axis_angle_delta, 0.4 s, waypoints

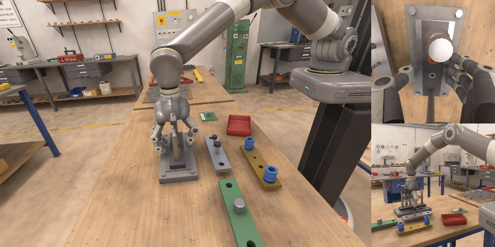R 687 314 912, 0 0 -100, 99 15 0, 63, tips 0 -44 176, 30 43 178, 0 43 178, -30 43 178. Camera 591 803 1261, 10 -87 -48, -99 -8 -7

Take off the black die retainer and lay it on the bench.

position: 0.0 0.0 -0.8; rotation: 0.49 -0.87 -0.09 0.4; gripper: 6.4; thumb: 0.0 0.0 0.0; index: 0.0 0.0 0.0; middle: 0.0 0.0 0.0; ring: 0.0 0.0 0.0
